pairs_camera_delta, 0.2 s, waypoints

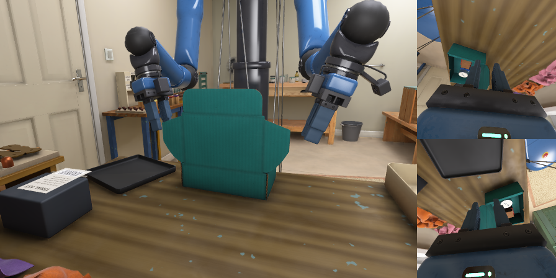R -123 -38 676, 25 97 6, 59 -20 79, 32. L 213 -9 527, -32 90 29, -20 24 -95, 28. Base. Camera 288, -2 -97 -26

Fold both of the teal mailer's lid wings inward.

R: position x=-12 y=-6 z=-23 rotation rx=+0.2 ry=-8.5 rz=-3.2 grip=-3 | L: position x=-11 y=-6 z=-15 rotation rx=+0.9 ry=+7.6 rz=+0.6 | base forward=+0 left=+0 turn_left=+0.0
